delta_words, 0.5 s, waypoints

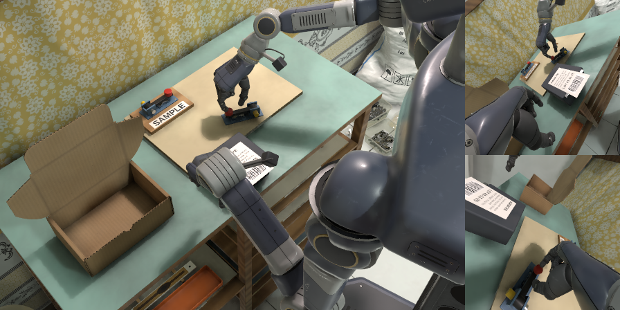R -28 994 984, 1 100 1, -89 1 -46, 17, tips 16 24 125, 15 68 125, 7 44 66, -10 42 57, -22 40 53. L -60 930 665, 1 100 0, 31 -1 -95, 38, tips 15 -10 124, 15 -84 125, 6 -43 74, -10 -40 66, -22 -39 60. Base. Camera 1056, -2 77 63, 100 3 0

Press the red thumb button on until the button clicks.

R right 8 down 11 away 4 tipaway 0 open 1t500501500i500500500m499500507r500500508l501499506 L right 0 close 1t500500500i501500500m500500500r500500500l500499499 B500500500
